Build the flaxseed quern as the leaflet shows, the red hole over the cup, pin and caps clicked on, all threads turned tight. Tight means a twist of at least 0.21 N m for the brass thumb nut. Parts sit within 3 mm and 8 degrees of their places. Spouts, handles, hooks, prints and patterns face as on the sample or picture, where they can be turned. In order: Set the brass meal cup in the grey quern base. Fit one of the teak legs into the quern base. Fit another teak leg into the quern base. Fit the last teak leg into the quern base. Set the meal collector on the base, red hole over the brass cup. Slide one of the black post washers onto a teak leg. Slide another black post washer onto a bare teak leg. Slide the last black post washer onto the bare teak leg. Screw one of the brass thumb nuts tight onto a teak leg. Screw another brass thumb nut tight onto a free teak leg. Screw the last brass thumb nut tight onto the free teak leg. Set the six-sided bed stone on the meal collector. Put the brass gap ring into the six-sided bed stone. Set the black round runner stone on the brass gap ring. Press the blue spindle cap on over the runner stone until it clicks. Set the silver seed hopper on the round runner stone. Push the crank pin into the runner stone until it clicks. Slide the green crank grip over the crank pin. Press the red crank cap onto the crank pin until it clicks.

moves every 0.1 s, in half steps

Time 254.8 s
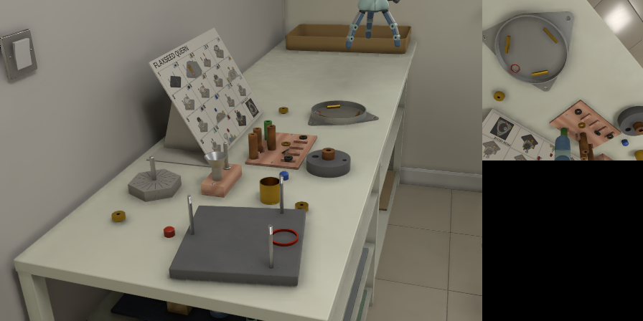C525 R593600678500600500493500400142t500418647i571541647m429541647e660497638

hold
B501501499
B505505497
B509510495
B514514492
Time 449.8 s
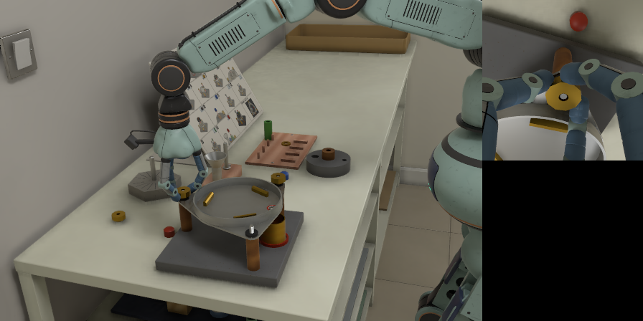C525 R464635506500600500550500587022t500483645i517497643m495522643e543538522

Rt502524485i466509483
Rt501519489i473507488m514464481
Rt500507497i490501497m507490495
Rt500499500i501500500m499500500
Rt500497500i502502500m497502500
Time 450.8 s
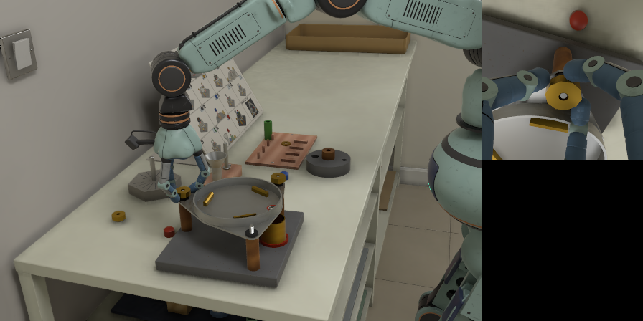C525 R464635506500600500550500587029t500479645i520498643m493524643e543538522

R500474500
R499450502t500494501i505507501m490501502
R486444517500492504500t500489501i510515502m485499502
R472458537500482509500i509514502m485498502
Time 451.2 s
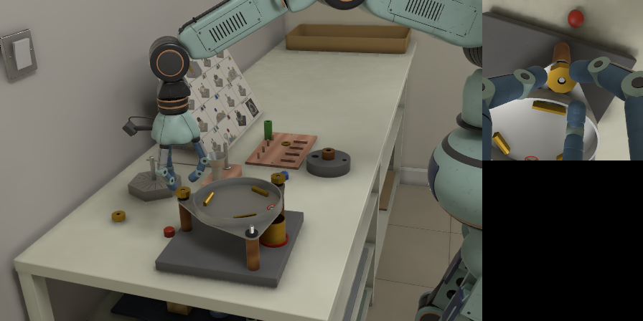C525 R463627508498600500548501588037t500474646i524505644m484524645e545534524

R461474540500476512500t500493501i506511502m489496502
R457486531499472513500i502505501m493495501
R454498525500470516500m495496501
R452504524502468517500
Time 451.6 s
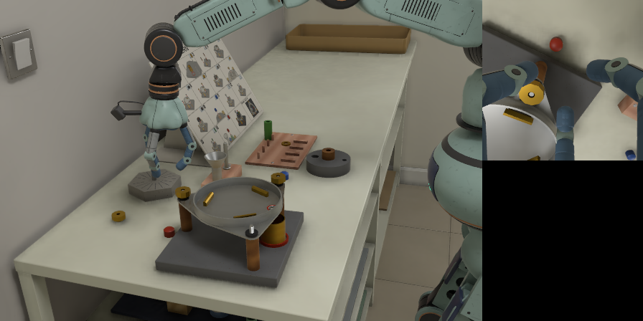C525 R454623515489599498529505596050t500467647i529516646m473518646e544536528

R455512523502468517500i500501500
R454516520502468517500
R455520518504470518500
R459524516505470519500
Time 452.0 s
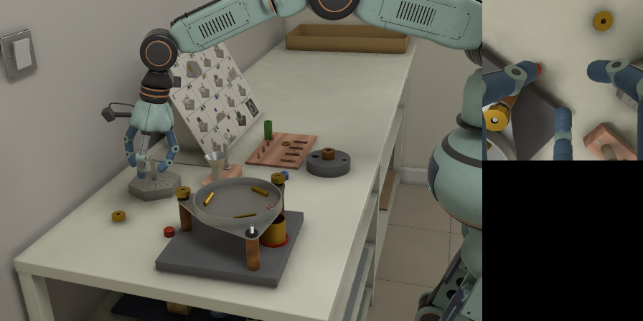C525 R445625519479598496507506600051t500467647i529516646m471517647e541541530

R461526517506470517500
R462528515506470517500
R463532513508470518500
R464534514508470518500
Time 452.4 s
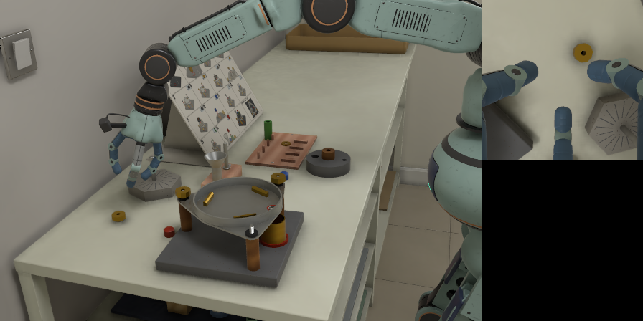C525 R435632523466594494481499598051t500467647i529516646m471517647e539548532

R469536515508472518500
R469536515510472519500
R470536513512472520500
R470538513512472520500
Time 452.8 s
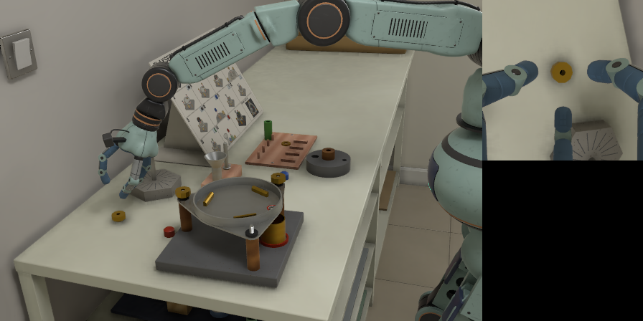C525 R428639525456590492463490592051t500467647i529516646m471517647e538554535

R474540513513474519500
R475538511513474519500
R475538511510478515500
R478536511508486511500
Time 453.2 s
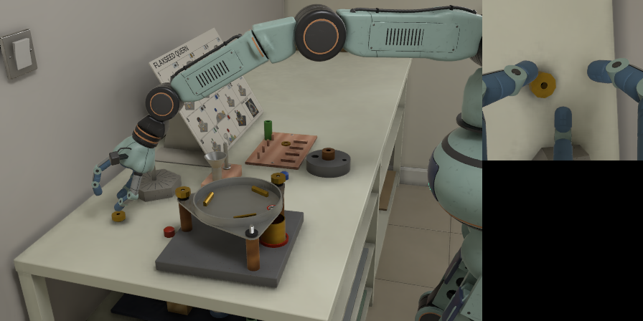C525 R422648528446583490447475581051t500467647i529516646m471517647e537563536

R487524507505492507500
hold
R500500500500500500500
hold
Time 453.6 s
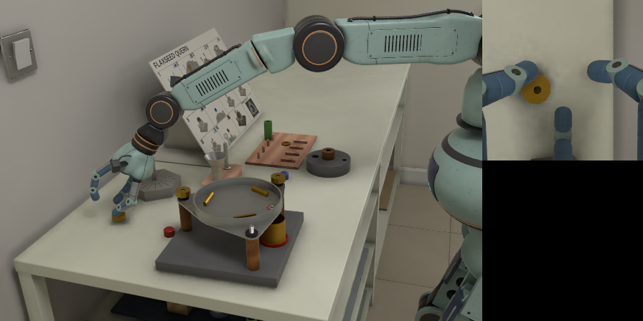C525 R420651529443582490445471578051t500467647i529516646m471517647e536567537

hold
R505520498
R508540498
R505536498
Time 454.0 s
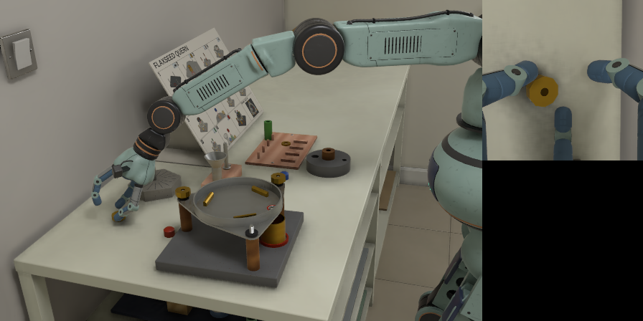C525 R421656529444582490445471578051t500467647i529516646m471517647e536569537

R502518501
R500506500
hold
Rt500499500
Rt500505500i496498500m505497500
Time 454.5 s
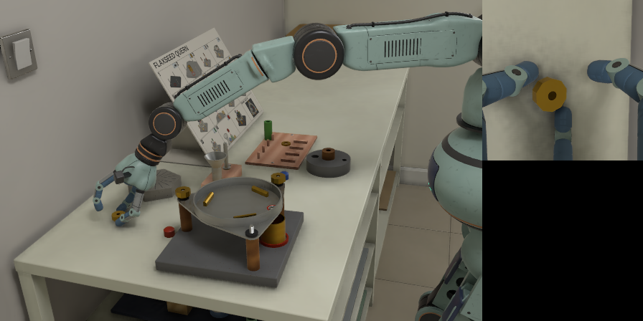C525 R421658529443582490445472578050t500467646i529516646m471517647e536571537

Rt500511500i490495500m510494500
Rt500511500m510494500
Rt500502500i497498500m503497499
Rt500506497i492495496m510493495
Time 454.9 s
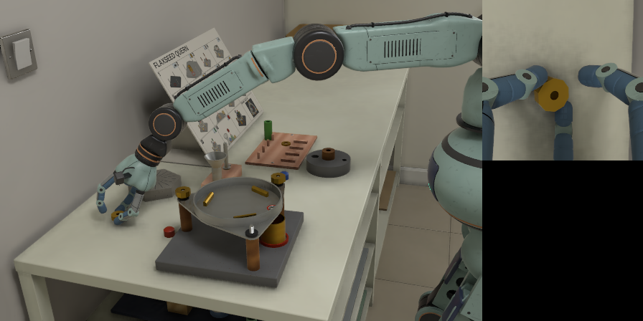C525 R421658529444582490445472578033t500476647i521512646m478514647e536571537

Rt500512494i486492492m516489491
Rt500515494i484491492m517489491
Rt500515494m514487492
Rt500515494m511485493
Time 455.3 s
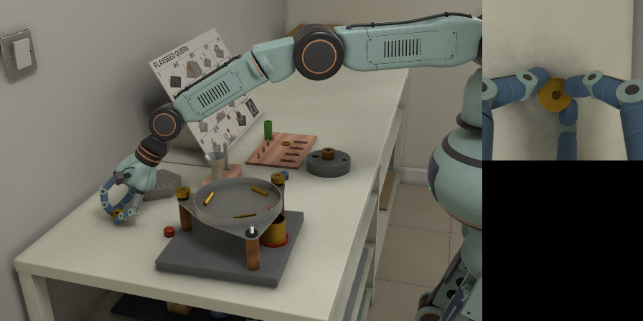C525 R421658529444582490445471578020t500478645i509505640m485515644e536571537

Rm509483493
Rm509482493
hold
R500498500
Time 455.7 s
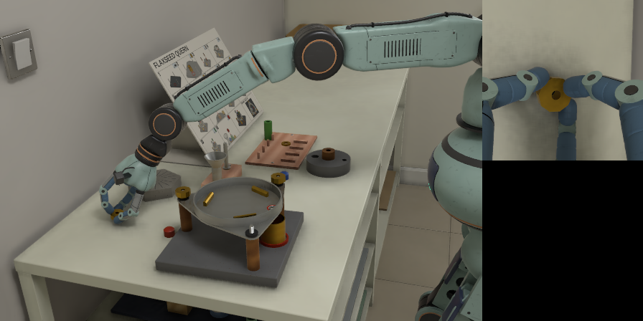C525 R421658529444582490445471578019t500478646i508505640m485515645e536571537

R500486500m509481493
R500476500
R502474501
R502478501i497497498m510481491
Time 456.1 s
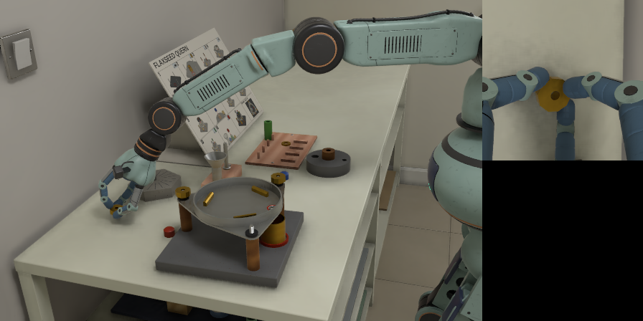C525 R421654529443582490445471578020t500478646i507505640m483514646e536567537

R500488500
hold
hold
Rt500514494m510480491
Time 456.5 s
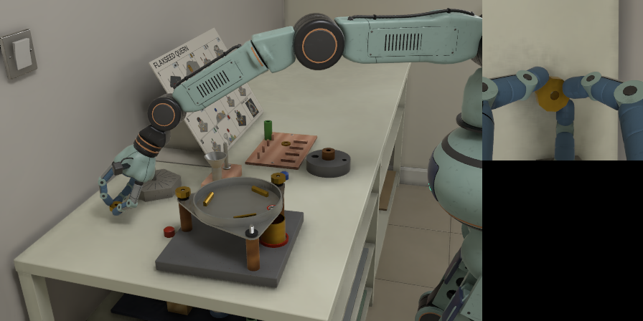C525 R421653529444582490445471578020t500477646i507505640m482513646e536566537

R505496496500498500500
R521476475502490497500
R539454451507480492500
R548446442509472489500i499498499m510481492
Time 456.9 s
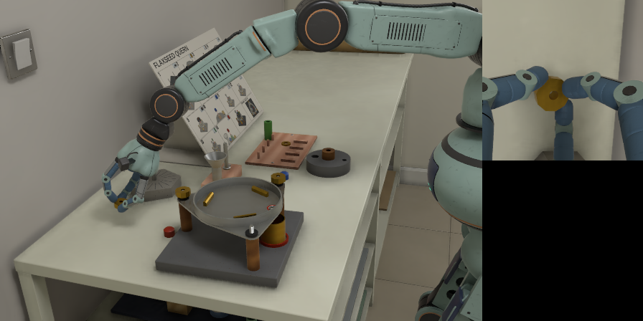C525 R425648523446583488438471573020t500477646i507505640m482512646e537557535

R549448445509466489500
R550450448507464488500i498498499
R551452450507464488500
R553454450504464489500
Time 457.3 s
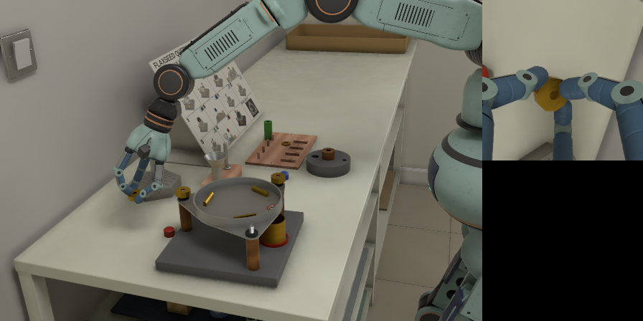C525 R438636510459589479418473550019t500477646i505502639m480512646e541542531

R556456449503464490500
R558458450503464490500
R561458452503462490500
R565462454500462491500
